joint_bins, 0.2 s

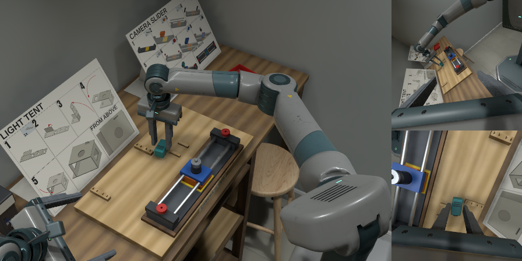R joints 79 58 -77 80 -97 92 -72, 653 -489 875, 0 0 -100, 100 7 0, 39. L joints 71 29 -36 110 -74 88 -48, 528 17 1153, -8 -78 -62, -81 41 -41, 128. Torso joints 653. Base. Camera 92 439 1983, 31 -65 -70, -90 -43 0

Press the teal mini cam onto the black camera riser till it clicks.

125 128 128 128 127 125 128 78 128 128 128 128 128 128 128 255 128 128 128 128
